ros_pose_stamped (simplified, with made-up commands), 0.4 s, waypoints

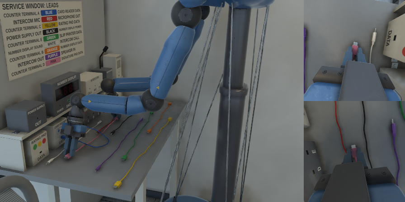R 482 -100 29, -4 -43 -90, -100 8 0, 17. L 531 349 27, 5 41 -91, 99 -12 0, 17. Base. Camera -78 1392 655, 22 -92 -32, -97 -24 1
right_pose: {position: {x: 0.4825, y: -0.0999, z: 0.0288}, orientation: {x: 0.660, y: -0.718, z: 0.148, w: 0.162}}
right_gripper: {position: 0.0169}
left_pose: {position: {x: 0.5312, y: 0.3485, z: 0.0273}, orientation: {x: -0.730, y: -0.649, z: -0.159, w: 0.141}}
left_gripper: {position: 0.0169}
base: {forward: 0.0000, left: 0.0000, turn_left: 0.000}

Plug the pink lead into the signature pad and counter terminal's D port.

right_pose: {position: {x: 0.4815, y: -0.1004, z: 0.0462}, orientation: {x: 0.660, y: -0.718, z: 0.148, w: 0.162}}
right_gripper: {position: 0.0000}
left_pose: {position: {x: 0.5303, y: 0.3484, z: 0.0456}, orientation: {x: -0.730, y: -0.649, z: -0.160, w: 0.142}}
left_gripper: {position: 0.0000}
base: {forward: -0.0001, left: 0.0000, turn_left: 0.000}
